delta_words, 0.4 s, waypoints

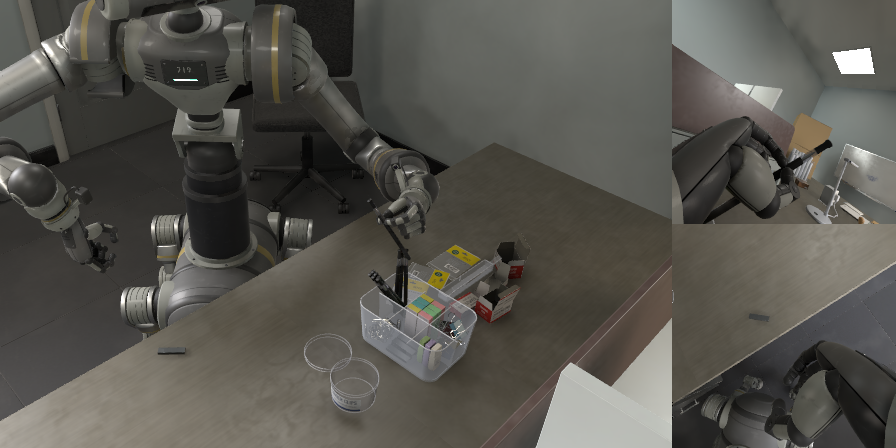R -395 777 974, 56 54 63, -10 80 -60, 10, tips 14 24 90, 14 55 92, 6 37 62, -8 34 55, -18 33 50. L 100 692 949, -78 10 -62, -52 44 73, 0, tips 15 -31 90, 16 -46 91, 5 -38 53, -9 -36 47, -18 -35 43. Camera 1696, 1 59 81, 100 -2 0

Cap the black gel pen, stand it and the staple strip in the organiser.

R tipaway 0 open 1t500500501i501501500m500500499r500500499l500500500 L right 58 away 3 tipaway 5 ccw 5 tipleft 24t501491496i502510493m500500500r500501500l501501501
